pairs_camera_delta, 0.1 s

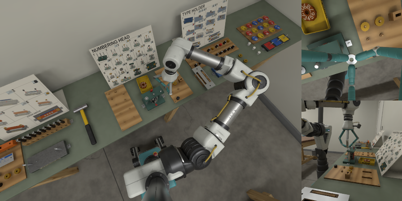R 100 -79 831, 1 36 93, 93 33 -13, 16, tips 0 -14 167, 13 8 167, -13 7 167. Camera 868, 0 -36 -93

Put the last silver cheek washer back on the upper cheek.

position x=-31 y=+16 z=+1 rotation rx=-0.1 ry=-2.0 rz=-4.3 grip=-15 thumb thumb_x=+0 thumb_y=+5 thumb_z=-2 index index_x=-5 index_y=-3 index_z=-3 middle middle_x=+6 middle_y=-3 middle_z=-3
